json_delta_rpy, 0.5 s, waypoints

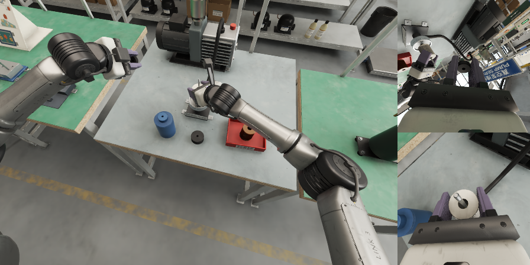R 657 130 124, 57 64 -52, 74 -67 0, 51. L 600 323 261, 76 -23 -60, 64 42 65, 24. Camera 222 16 620, 45 12 -88, 25 -97 0

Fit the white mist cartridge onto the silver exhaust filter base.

{"right": {"position": {"x": 0.3, "y": -0.7, "z": -15.9}, "grip": 0.50}, "left": {"position": {"x": 0.1, "y": -0.2, "z": 0.1}, "grip": 0.00}}
